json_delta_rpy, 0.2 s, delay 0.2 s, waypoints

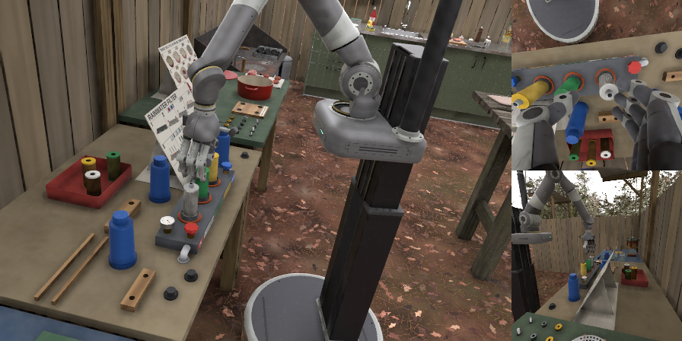R 515 113 213, 0 -1 -100, 40 92 -1, 62, tips 0 -44 176, 30 42 178, 0 42 178, -30 41 178. Base. Camera 476 1195 813, -10 -87 -48, -99 5 12

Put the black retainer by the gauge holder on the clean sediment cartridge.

{"arm": {"position": {"x": 14.5, "y": 89.4, "z": -10.0}, "rotation": {"roll": 0.4, "pitch": -0.3, "yaw": -0.7}, "thumb": {"thumb_x": 0.0, "thumb_y": -0.4, "thumb_z": 0.0}, "index": {"index_x": 0.0, "index_y": -0.1, "index_z": 0.1}, "middle": {"middle_x": 0.0, "middle_y": 0.6, "middle_z": -0.3}, "ring": {"ring_x": 0.0, "ring_y": -0.2, "ring_z": 0.1}}, "base": {"forward": -0.6, "left": 0.0, "turn_left": 0.0}}
